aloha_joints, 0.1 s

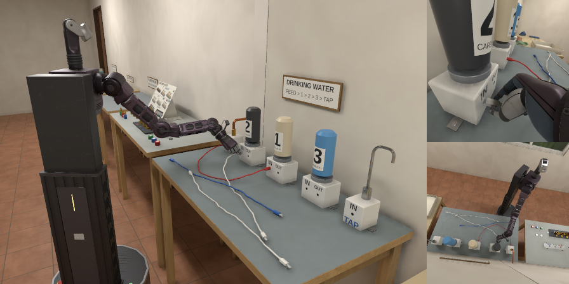R joints 12 35 71 59 -36 -61 95, 164 -755 56, 25 -47 -84, -88 -48 0, 5, tips 11 28 104, 13 53 106, 5 38 52, -8 36 47, -18 35 43. Torso joints 772. Base. Camera -1391 -685 636, 95 4 -32, 4 -100 -1
[0.217, 0.606, 1.243, 1.035, -0.620, -1.061, 1.659, 0.06, 0.011, 0.028, 0.104, 0.013, 0.053, 0.106, 0.005, 0.038, 0.052, -0.008, 0.036, 0.047, -0.018, 0.035, 0.043, 0.772, 0.000, 0.000, 0.000]

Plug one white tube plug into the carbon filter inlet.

[0.155, 0.493, 1.282, 1.184, -0.596, -0.962, 1.703, 0.13, 0.012, 0.023, 0.104, 0.012, 0.057, 0.106, 0.005, 0.038, 0.053, -0.008, 0.035, 0.047, -0.018, 0.034, 0.043, 0.772, 0.000, 0.000, 0.000]
